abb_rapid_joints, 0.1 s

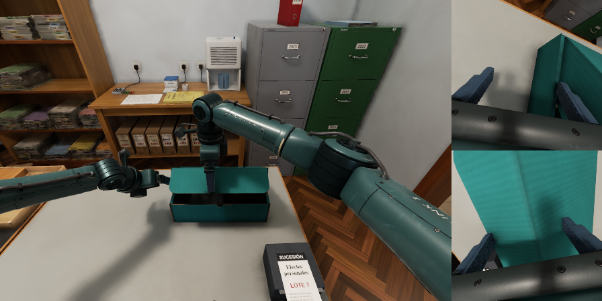R joints 81 -1 -75 52 74 -96 -36, 557 14 197, -1 0 -100, 100 -5 -1, 107. L joints 78 47 -102 89 60 -35 -119, 605 209 108, 57 -25 -78, -5 -96 28, 100. Torso joints 472. Base. Head -3 36. Camera 117 -4 596, 81 -4 -58, -5 -100 0
T_ROB_R: MoveAbsJ [80.6,-0.7,-75.4,52.3,73.9,-96.2,-36.1], vmax, fine, tool0;
T_ROB_R: g_MoveTo 106.5;
T_ROB_L: MoveAbsJ [78.4,46.8,-101.9,88.6,59.8,-34.7,-119.0], vmax, fine, tool0;
T_ROB_L: g_MoveTo 99.7;
Set_torso [471.6];
Set_base [0.0,0.0,0.0];
Set_head [-2.9,35.6];

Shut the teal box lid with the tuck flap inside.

T_ROB_R: MoveAbsJ [80.6,-0.7,-75.4,52.4,73.8,-96.1,-36.1], vmax, fine, tool0;
T_ROB_L: MoveAbsJ [78.0,45.7,-101.9,87.4,59.6,-34.4,-118.8], vmax, fine, tool0;
Set_base [0.1,-0.1,0.0];
